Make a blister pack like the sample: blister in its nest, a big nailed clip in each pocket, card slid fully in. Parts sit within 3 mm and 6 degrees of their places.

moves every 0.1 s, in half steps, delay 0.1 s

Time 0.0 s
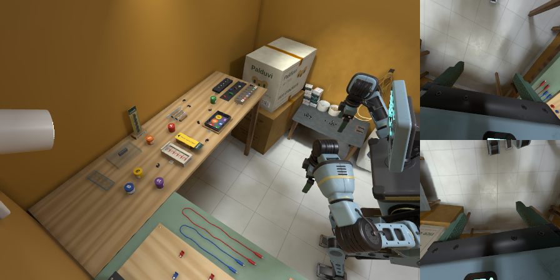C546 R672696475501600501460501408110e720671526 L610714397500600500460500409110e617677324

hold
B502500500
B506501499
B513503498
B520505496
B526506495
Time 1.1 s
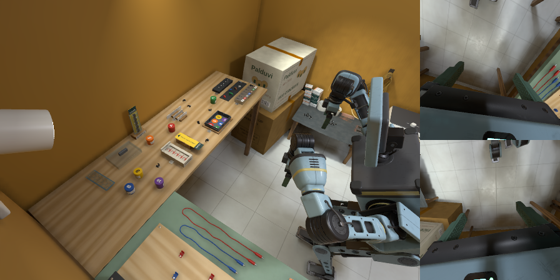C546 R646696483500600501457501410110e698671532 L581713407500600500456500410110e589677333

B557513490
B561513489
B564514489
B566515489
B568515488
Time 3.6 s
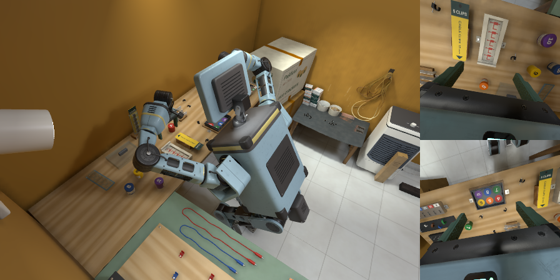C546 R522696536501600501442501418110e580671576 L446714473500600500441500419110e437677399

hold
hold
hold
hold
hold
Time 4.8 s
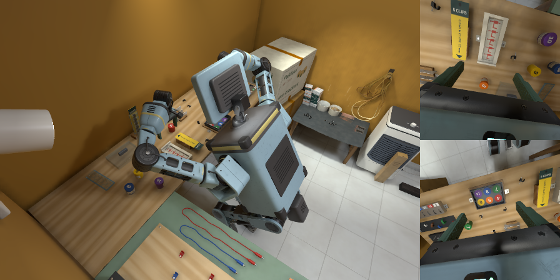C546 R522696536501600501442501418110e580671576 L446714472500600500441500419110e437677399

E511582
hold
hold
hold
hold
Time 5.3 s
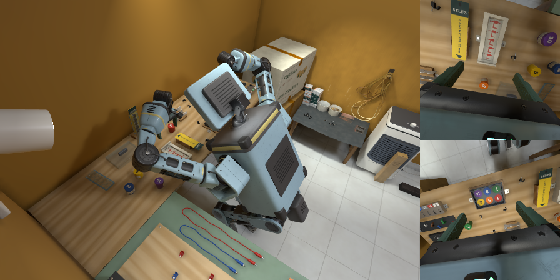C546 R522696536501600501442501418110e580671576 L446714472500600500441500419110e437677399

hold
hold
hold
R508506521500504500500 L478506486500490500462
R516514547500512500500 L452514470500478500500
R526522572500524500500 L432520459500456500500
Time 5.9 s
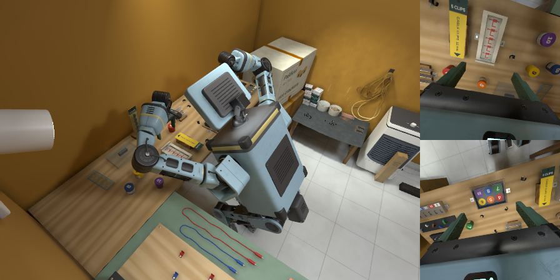C546 R524697540501600500439501421110e583674577 L441715469500600500448500415087e437679396

R533526589500534500500e564540519 L425522455500436500500
R537528601500542500500e572544516 L425520455500426500500
R537528606500548500500e566542510 L430520459500424500500
R537530606500548500500e562538505 L434518461500422500500
R537530601501546502500e559532500 L435518463500422500500
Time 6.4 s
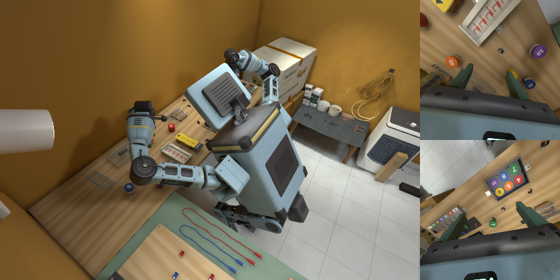C546 R534705567500600499413500450110e601685581 L422721458501600500512500401072e436683385

R534526591501540502500e547522497 L438518463500422500500
R528522578502530499500e535520498 L440516464498424501500
R519514558502516499500e520512498 L441516465498424501500
R514510537500508500500 L443516467501422502500
R507504517 L444516466501422502500e502504486
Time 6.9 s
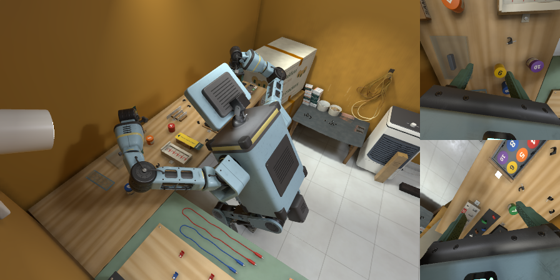C546 R541710585500600499404500472110e609690580 L406725449500600500575500433072e437686380

L444516466500424500500e501502492
L443516467500424500500e501504494
L443518467500422500500
L441516465500422500500
L441516465500424500500
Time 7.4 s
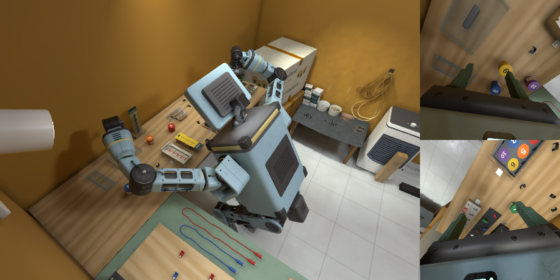C546 R541710585500600500404500472110e609690580 L389730438501600500600499507072e436687380

L439518462500424500500
L436518462498424501500
L432520459500422503500
L430524459501424502500
L432534459500430500500e489510537
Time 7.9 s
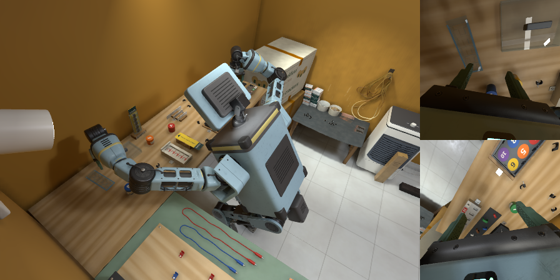C546 R541710585500600500404500472110e609690580 L373735429500600500575500566072e434690384

L439542465500440500500
L460542477500462503500
L480536489500484503500
R500500500 L493520497
L497506500500500500500
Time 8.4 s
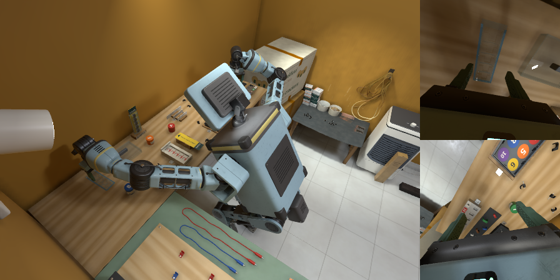C546 R541710585500600500404500472110e609690580 L364745423500600500552500586072e433694390

L500500500
hold
hold
hold
L492516499
L483532497
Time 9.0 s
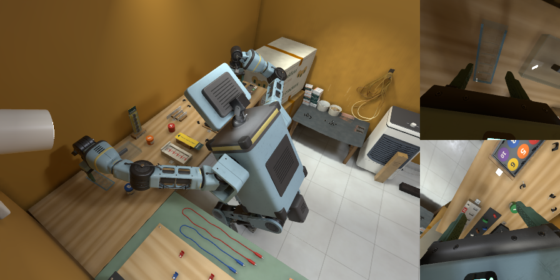C546 R541710585500600500404500472110e609690580 L363746423500600500552500586072e432695390

L485536496
L489530498
L494524499
L497522500
L500522500
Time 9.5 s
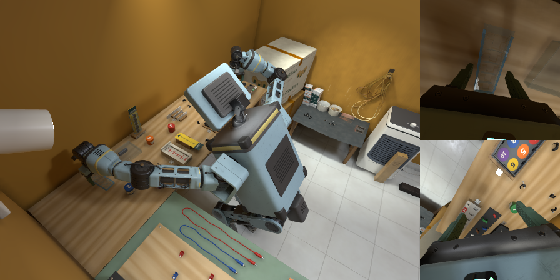C546 R541710585500600500404500472110e609690580 L360754423500600500552500586072e432699393

L500520500
L500512500
hold
hold
hold
L500500500500498500484
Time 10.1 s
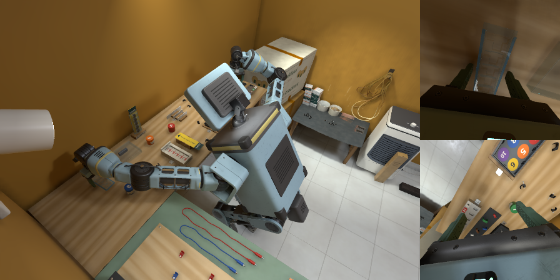C546 R541710585500600500404500472110e609690580 L361756423500600500552500586072e431700393

hold
hold
hold
L500484500500504500500
L500456500500512500500
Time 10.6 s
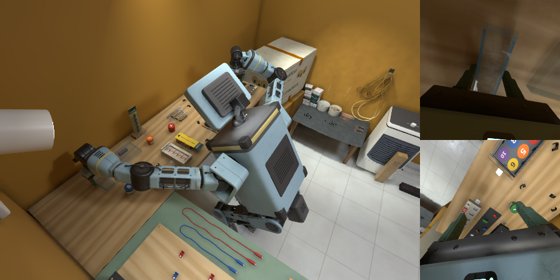C546 R541710585500600500404500472110e609690580 L360755423500600500552500585058e431700393

L511428505500528500500
L528410512500552500500
L549420522498568501500
L568450531498572501500
L578476535500572500500
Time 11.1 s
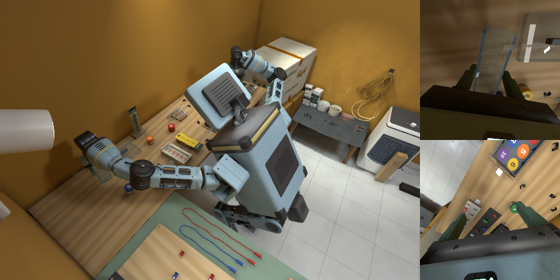C546 R541710585500600500404500472110e609690580 L370737427499600500586501552058e434691385

L582492537499574498500e512490455
L582500540499578498500e512492465
L581502539500578497500
L578502535500578497500
L577502537500578500500
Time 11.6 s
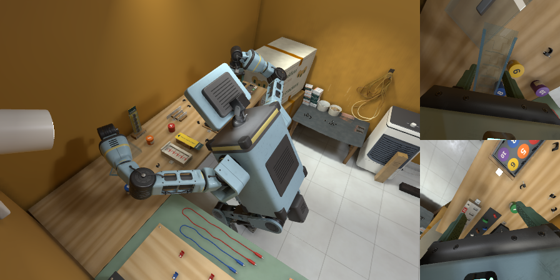C546 R541710585500600500404500472110e609690580 L392735437499600500598500483058e437690376

L575502538500578500500
L574502536499578498500e502498496
L574502536499578498500e501494502
L576500535500578497500e499496506
L576500535500578497500e499496508
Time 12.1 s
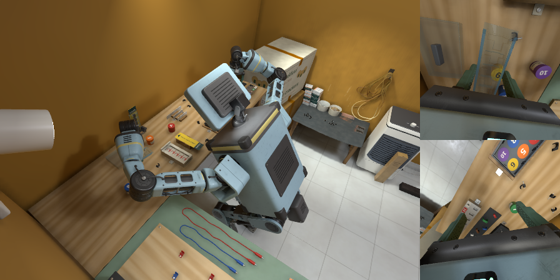C546 R541710585500600500404500472110e609690580 L412736446499600500561500421058e437689375

L577502537500578500500e496498512
L580502537500578500500e495496521
L584500539500578500500e496490525
L588500541499578498500
L591500543499578498500
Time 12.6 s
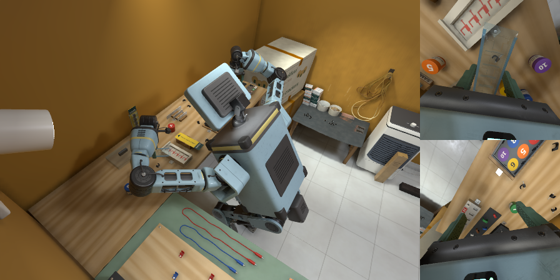C546 R541710585500600500404500472110e609690580 L434736457499600500492500400058e436688381

L593508545500574500500
L589522543500566500500e491498550
L573534534499550498500e493498546
L543538519500526497500
L517532507502508499500
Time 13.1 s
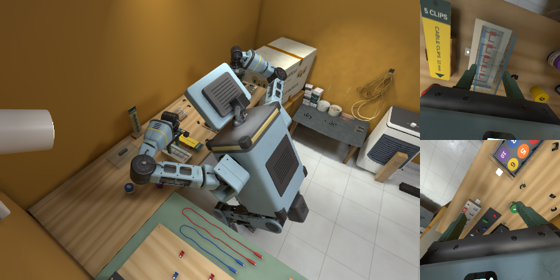C546 R541710586500600500404500472110e609690580 L454742466500600500444500417058e434687392

L503518500
L500506500500500500500
hold
hold
hold
L501500502499500498500
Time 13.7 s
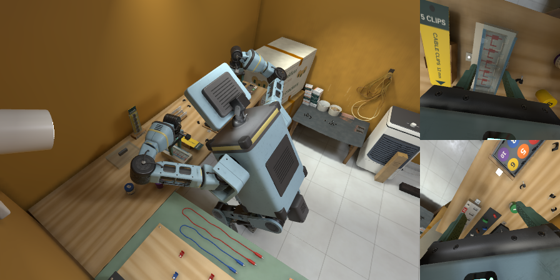C546 R541710585500600500404500472110e609690580 L455744466500600500443500418058e434689393

L505502504497500495500
L506506505495500493500
L505510504495500493500
L502510503497502495500
L500510503
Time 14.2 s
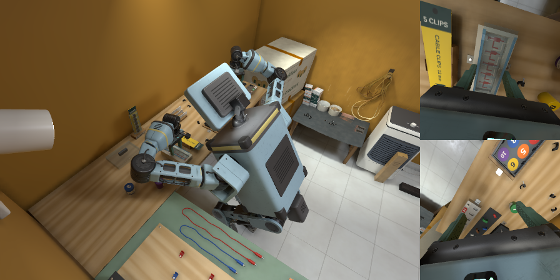C546 R541710585500600500404500472110e609690580 L456746467505600496443500418058e433690395

L498510504500500500500
L497512502502500503500
L498512501503500505500
L500510500503500505497
L500510500503500505500
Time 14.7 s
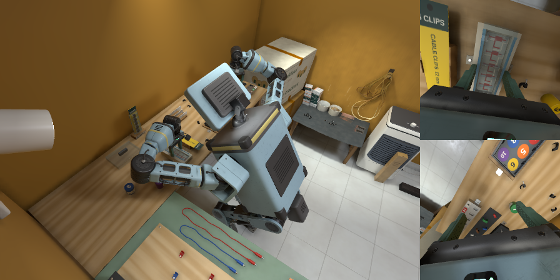C546 R541710585500600500404500472110e609690580 L455749468501600498443500418058e433691395

hold
hold
hold
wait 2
L500500500500500500507
hold
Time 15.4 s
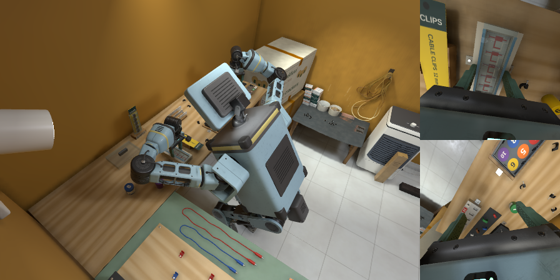C546 R541710585500600500404500472110e609690580 L455750468501600499443500418065e433691395

hold
hold
L497488500500498500500
L495466496500496500500
L481448487500490500500
L459440470500484500500e511476456
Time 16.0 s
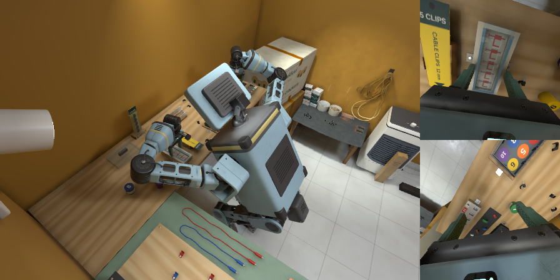C546 R541710586500600500404500472110e609690580 L453743466501600499446500416065e434689393

L436452454503480500500
L419474444501478502500
L418498443500480500500
L428514450500482500500
L448524463501486502500
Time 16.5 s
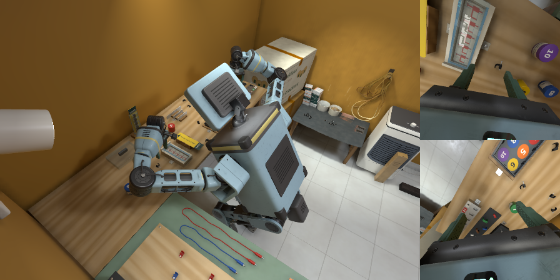C546 R541710585500600500404500472110e609690580 L434738453501600501462501407065e436691377

L471526479e505508482
L487520492498498501500
hold
hold
hold
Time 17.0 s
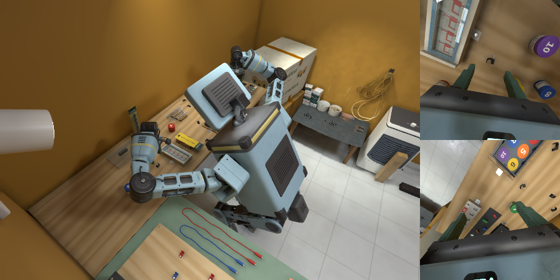C546 R541710585500600500404500472110e609690580 L430742450500600500465500406065e437693374

L500500500
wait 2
L500522500500500500469
L500544500
L497550500
L497542500500502500500
L500534500
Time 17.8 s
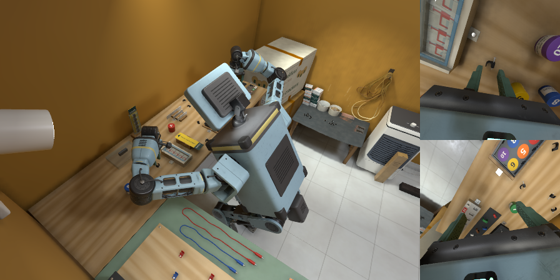C546 R541710585500600500404500472110e609690580 L430752450500600500464500407034e436697374

L502528499
L500524500
L500520500
L500512500
hold
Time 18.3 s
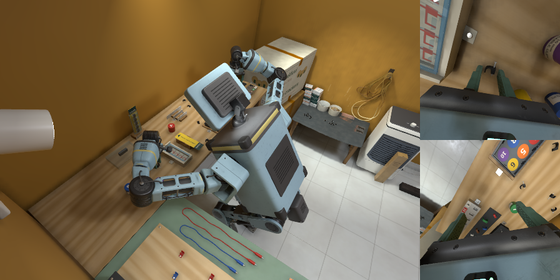C546 R541710585500600500404500472110e609690580 L430757450500600500464500407034e435699374

hold
hold
L500500500500500500485
hold
hold
hold
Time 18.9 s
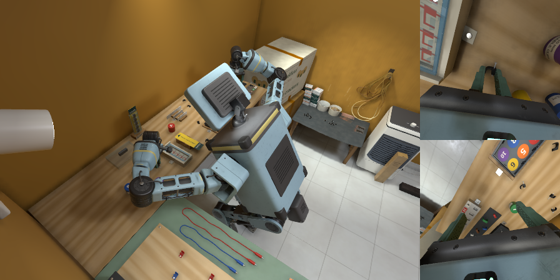C546 R541710585500600500404500472110e609690580 L430757450500600500464500407022e435699374

L500486500500494500500
L500464500500484500496
L501444504500468500500e504470502
L504434509500450500500
L510434518500440500500
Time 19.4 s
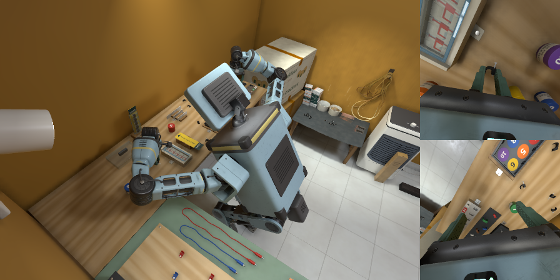C546 R541710585500600500404500472110e609690580 L430747451500600500487500401022e436694375

L516442530500434500500
L523456543500432500500
L527472552500430500500e497466551
L530488557500430500500e499466557
L532498563502430499500
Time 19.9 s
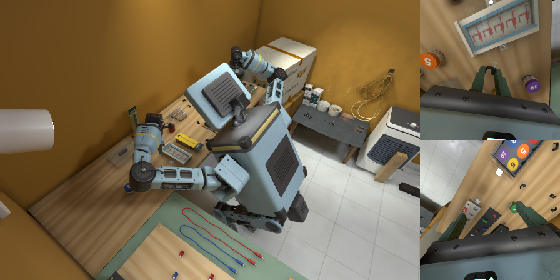C546 R541710585500600500404500472110e609690580 L437737463500600500548500412022e435685386

L532510560502436499500
L529524555500444500500
L520532539500458500500
L510532522502474499500
L503524508502488499500
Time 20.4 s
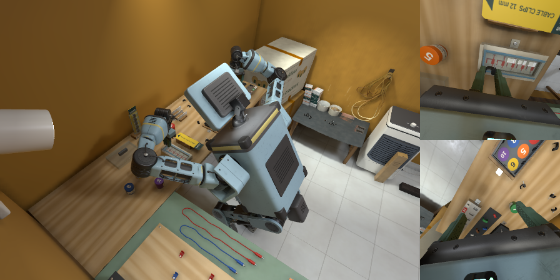C546 R541710586500600500404500472110e609690580 L443742475500600500581500442022e435685399

L501512502500496500500
hold
hold
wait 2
L500502500
L499506498
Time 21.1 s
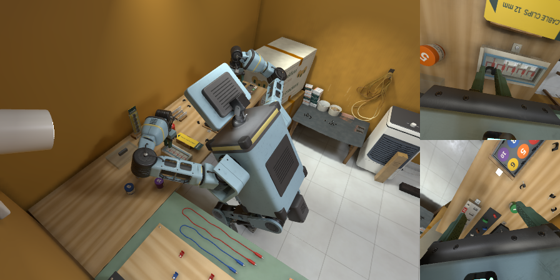C546 R541710585500600500404500472110e609690580 L443744475500600500582500443022e434685399

L499510498
L499512498500502500500
L500512500
L500512500
L500512500
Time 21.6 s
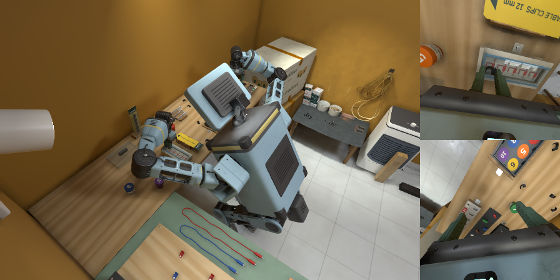C546 R541710585500600500404500472110e609690580 L443747475500600500582500442022e434687399

L499510498
hold
hold
hold
L503500500500500500510
L502500499500500500504
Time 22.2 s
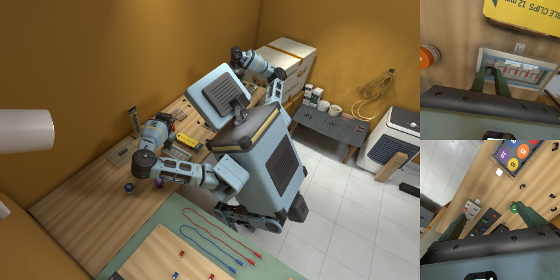C546 R541710585500600500404500472110e609690580 L443748475500600500582500442022e434688399

L500500500
L500496503e503490500
L506474505500494500500
L516450509500486500500
L547444521500470500500
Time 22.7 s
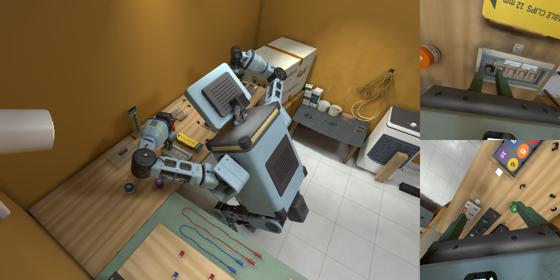C546 R541710585500600500404500472110e609690580 L445743475500600500584500446026e435684400

L580452537500454500500
L602472548500440500500
L612490551500432500500e520476581
L614500552500428500500
L614502552500428500500e531484593
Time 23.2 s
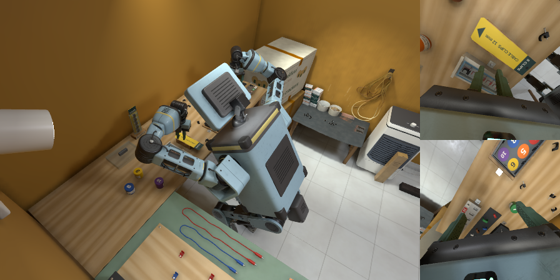C546 R541710585500600500404500472110e609690580 L471736487499600500600501498026e440675418

L614504552500430500500e535488592
L610510550500432497500e537500591
L593528542502442499500e531518583
L572546533502456499500e527520567
L543548519500474500500
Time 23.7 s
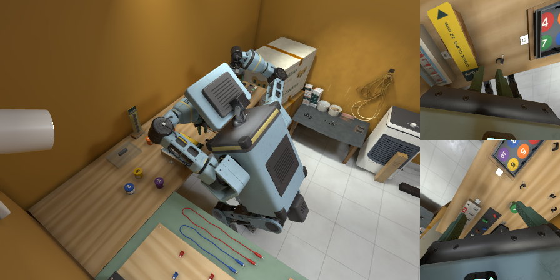C546 R541710585500600500404500472110e609690580 L496740498499600500588501548026e450676440

L516536509500488500500
L503520500
hold
hold
L500500500
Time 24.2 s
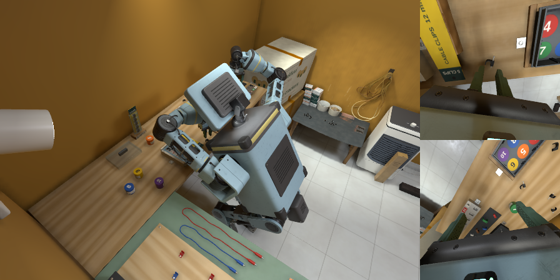C546 R541710585500600500404500472110e609690580 L499747500500600500583500555026e451678443

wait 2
L497520500500500500508
L496536501
L497538500
L498528501
L500524500
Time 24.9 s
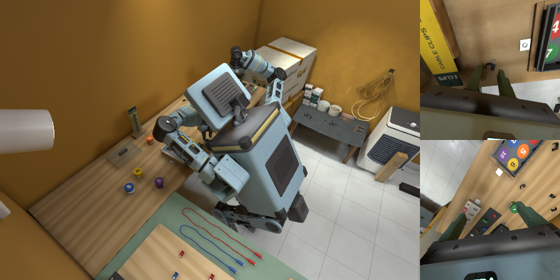C546 R541710585500600500404500472110e609690580 L499753500500600500583500555034e450682444

L498520501
L500512500
L500504500
hold
hold
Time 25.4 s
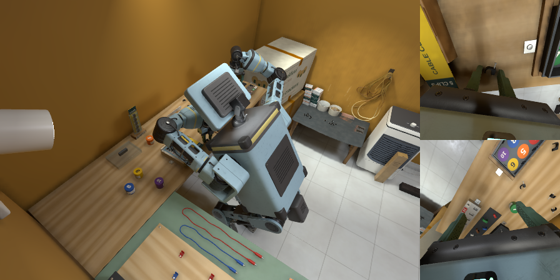C546 R541710585500600500404500472110e609690580 L499757500500600500583500555034e449683445

L500500500500502500485
hold
hold
hold
L500484500500502500500
L500458500500508500496
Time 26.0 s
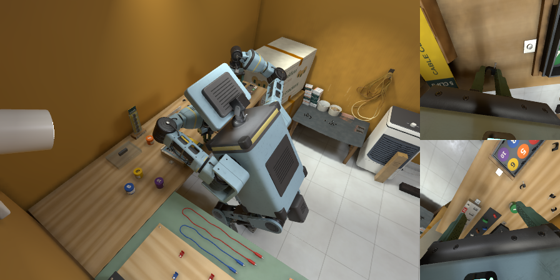C546 R541710585500600500404500472110e609690580 L499757500500600500584500554022e449683445

L488430494500522500500
L471410483500538500500
L444418466499552498500
L416448449499564498500e458500415
L395478437499570498500
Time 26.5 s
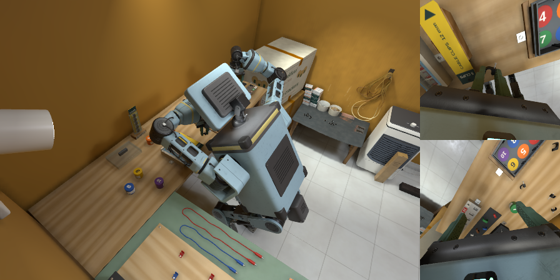C546 R541710586500600500404500472110e609690580 L490738495500600500597500525022e443678431

L388494434500572500500
L388500434500570500500
L391502435500568500500
L399512439501562502500e481534411
L410530448500550503500e488532428
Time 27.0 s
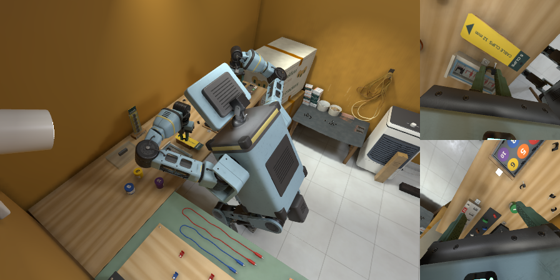C546 R541710585500600500404500472110e609690580 L461737478501600501593499462022e433689404

L435538463498534501500e492530447
L467540481500518500500
L489530495500508500500
L499514498
L500502500
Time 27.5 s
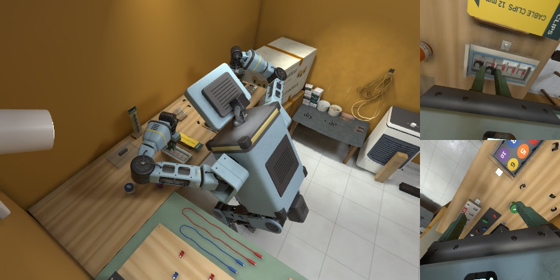C546 R541710585500600500404500472110e609690580 L449745471501600500582499443022e432694396

hold
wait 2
L500502500
L500506497
L502510496500498500500
L500512497
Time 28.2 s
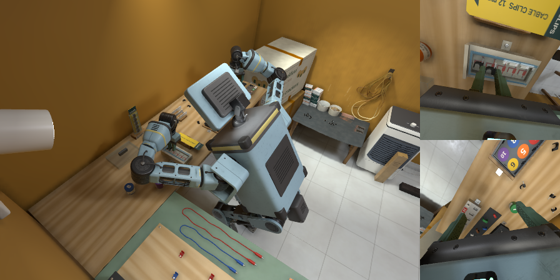C546 R541710585500600500404500472110e609690580 L449746471501600500582499443022e432695396

L499512498
L499512498
L500510500
hold
hold
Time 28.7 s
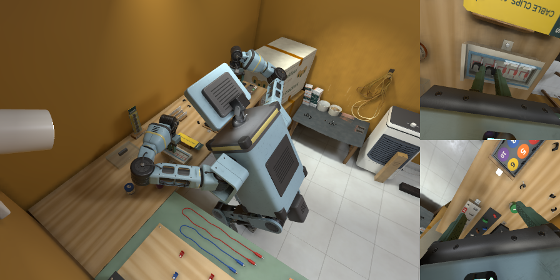C546 R541710585500600500404500472110e609690580 L449749470501600500582499443022e432696396

hold
L500500500500500500512
hold
hold
hold
L500488500
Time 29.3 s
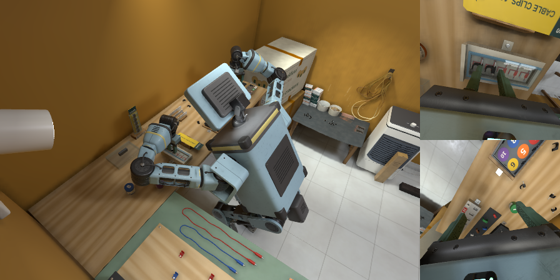C546 R541710585500600500404500472110e609690580 L449749470501600500582500443034e432696396

L500466500500496500500
L498440494501492502500
L492418481500484500500e510460483
L481414462500478500500e514458464
L467430435500474500500
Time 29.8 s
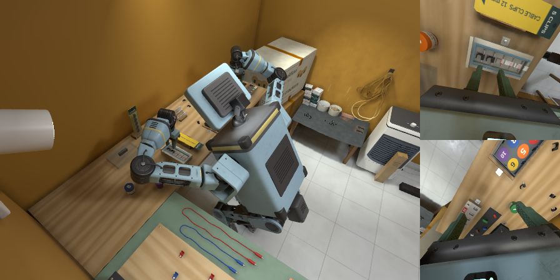C546 R541710586500600500404500472110e609690580 L447733466500600500588500453034e434689392

L456454413500470500500
L448474402500468500500
L449484399500466500500
L449486399498466501500
L449486399498468501500e533514418
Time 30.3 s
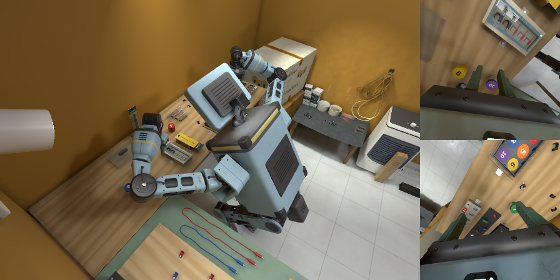C546 R541710585500600500404500472110e609690580 L434725441500600501598500481034e439692368

L446486399500472500500
L450488404500476500500
L456490416497480500500
L466492434497486500500
L475494454498492501500
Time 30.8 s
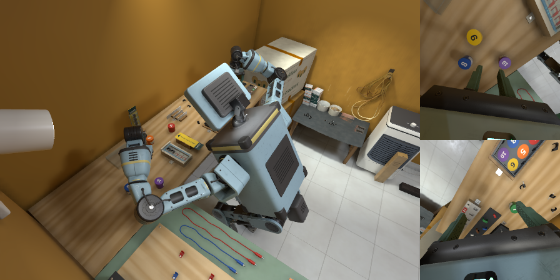C546 R541710585500600500404500472110e609690580 L422722417500600500600500502034e447697352

L486496473
L495498489
hold
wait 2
B499499506
B496497517
